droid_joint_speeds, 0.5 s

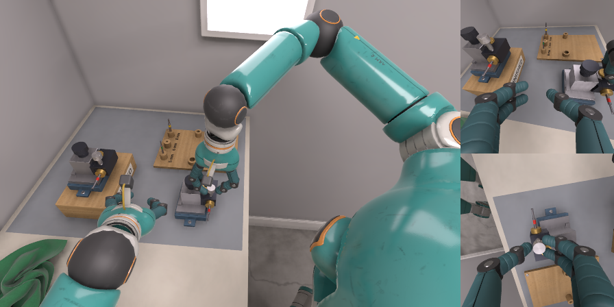R joints 122 49 -85 111 101 -77 64, 430 -18 104, 8 6 -100, 91 39 9, 15, tips 0 -17 144, 12 16 145, -12 16 146. L joints 80 78 -55 126 67 -44 110, 527 111 121, 54 -55 -64, -78 -61 -14, 28, tips 0 23 145, 12 -22 146, -12 -22 146. Torso joints 430. Base. Camera 224 253 587, 35 -59 -73, -83 -56 4

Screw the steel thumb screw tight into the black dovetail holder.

[-0.12, 0.00, 0.14, -0.08, 0.04, -0.10, -2.22, 0.88, 0.000, 0.000, 0.000, 0.000, 0.000, 0.000, 0.000, 0.000, 0.000, 0.00, 0.00, 0.00, 0.00, 0.00, 0.00, 0.00, 0.77, 0.000, 0.000, 0.000, 0.000, 0.000, 0.000, 0.000, 0.000, 0.000, -0.001, 0.000, 0.000, 0.000]
